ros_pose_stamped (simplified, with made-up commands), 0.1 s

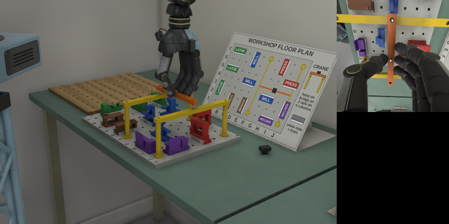R 385 -419 150, 0 2 -100, 78 -62 -1, 12, tips 0 -23 176, 30 12 178, 0 13 178, -30 13 178. Camera -813 -743 539, 90 26 -35, 28 -96 0
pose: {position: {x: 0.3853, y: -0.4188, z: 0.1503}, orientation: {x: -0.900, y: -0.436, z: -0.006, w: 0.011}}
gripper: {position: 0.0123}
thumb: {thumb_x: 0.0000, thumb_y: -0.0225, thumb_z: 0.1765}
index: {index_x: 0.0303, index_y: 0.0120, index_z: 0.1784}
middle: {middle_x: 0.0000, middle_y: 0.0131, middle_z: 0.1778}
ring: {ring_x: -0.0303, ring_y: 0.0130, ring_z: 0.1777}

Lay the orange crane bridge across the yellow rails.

pose: {position: {x: 0.3854, y: -0.4190, z: 0.1442}, orientation: {x: -0.900, y: -0.436, z: -0.006, w: 0.011}}
gripper: {position: 0.0000}
thumb: {thumb_x: 0.0000, thumb_y: -0.0170, thumb_z: 0.1749}
index: {index_x: 0.0303, index_y: 0.0083, index_z: 0.1772}
middle: {middle_x: 0.0000, middle_y: 0.0115, middle_z: 0.1775}
ring: {ring_x: -0.0303, ring_y: 0.0098, ring_z: 0.1764}
